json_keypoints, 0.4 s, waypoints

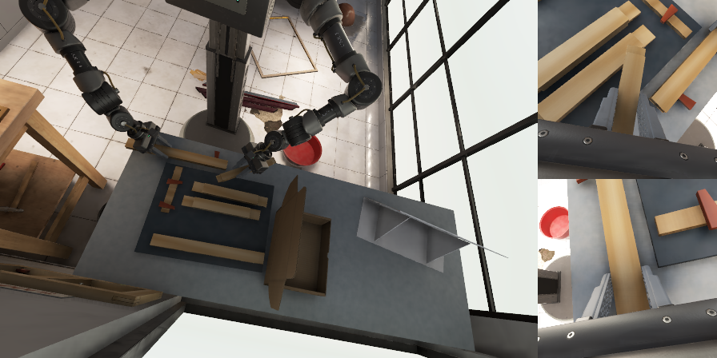R 523 -62 871, -6 59 -80, 100 10 0, 40. L 544 238 935, 39 -48 -78, -77 -63 0, 27. Base. Camera 948 267 1803, -43 10 -90, -23 95 21
{"right": {"points": [530.3, -133.3, 967.5, 493.4, -64.8, 871.3, 552.9, -59.1, 871.2]}, "left": {"points": [496.3, 296.0, 1028.5, 525.4, 223.1, 934.7, 561.7, 253.0, 934.5]}, "base": [0.0, 0.0, 0.000]}

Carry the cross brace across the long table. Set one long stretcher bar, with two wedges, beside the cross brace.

{"right": {"points": [531.2, -134.0, 1029.8, 499.5, -64.9, 933.6, 549.0, -60.1, 933.6]}, "left": {"points": [496.2, 296.0, 1028.9, 535.6, 231.8, 935.0, 551.1, 244.5, 934.9]}, "base": [-0.1, 0.0, 0.000]}
